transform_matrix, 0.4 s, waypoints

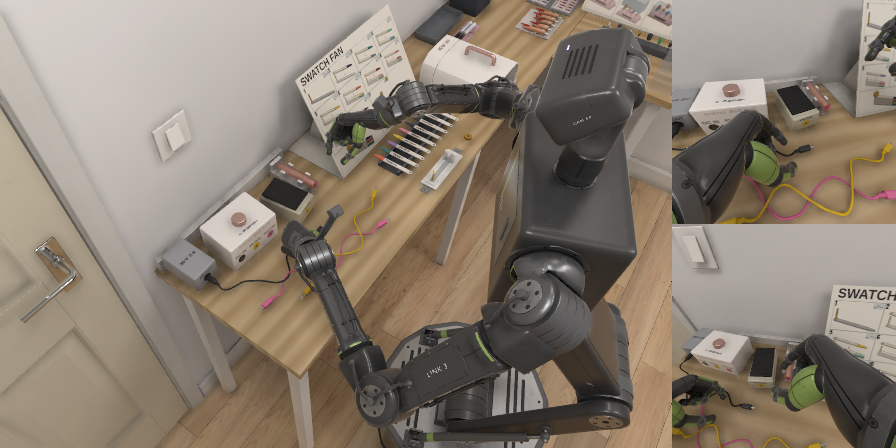R 462 -226 184, 29 53 -80, 88 -48 0, 17, tips 15 24 124, 15 69 126, 6 43 74, -10 40 66, -22 39 60. L 482 -67 63, -21 -56 -80, -94 35 1, 17, tips 15 -24 124, 15 -69 125, 6 -44 74, -10 -40 66, -21 -39 59. Base. Camera 261 661 1119, 13 -59 -80, -97 -23 1
right matrix: 0.379 0.879 0.291 0.462 0.700 -0.477 0.531 -0.226 0.605 0.002 -0.796 0.184; gripper: 0.017; thumb: 0.015 0.024 0.124; index: 0.015 0.069 0.126; middle: 0.006 0.043 0.074; ring: -0.010 0.040 0.066; little: -0.022 0.039 0.060
left matrix: -0.273 -0.938 -0.214 0.482 -0.749 0.347 -0.565 -0.067 0.604 0.006 -0.797 0.063; gripper: 0.017; thumb: 0.015 -0.024 0.124; index: 0.015 -0.069 0.125; middle: 0.006 -0.044 0.074; ring: -0.010 -0.040 0.066; little: -0.021 -0.039 0.059
base: 0.000 0.000 0.000

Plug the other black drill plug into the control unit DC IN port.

right matrix: 0.379 0.879 0.291 0.462 0.701 -0.478 0.530 -0.226 0.605 0.003 -0.797 0.184; middle: 0.006 0.043 0.073; little: -0.021 0.039 0.060
left matrix: -0.273 -0.938 -0.213 0.487 -0.749 0.346 -0.565 -0.113 0.604 0.006 -0.797 0.020; index: 0.014 -0.069 0.125; middle: 0.006 -0.044 0.073; ring: -0.010 -0.040 0.065; little: -0.022 -0.039 0.059
